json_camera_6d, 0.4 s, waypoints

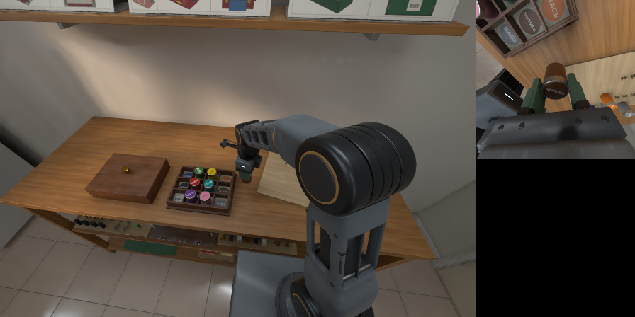R 34 49 675, 0 66 75, 38 -69 61, 40. Base. Camera 1569, 0 -66 -75
{"arm": {"position": [0.034, 0.049, 0.675], "rotation": [-0.923, -0.286, 0.257, 0.384, -0.695, 0.608], "gripper": 0.040}, "base": [0.000, 0.000, 0.000]}

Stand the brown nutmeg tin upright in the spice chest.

{"arm": {"position": [-0.053, 0.058, 0.674], "rotation": [-0.991, -0.101, 0.086, 0.132, -0.745, 0.654], "gripper": 0.030}, "base": [0.000, 0.000, 0.000]}
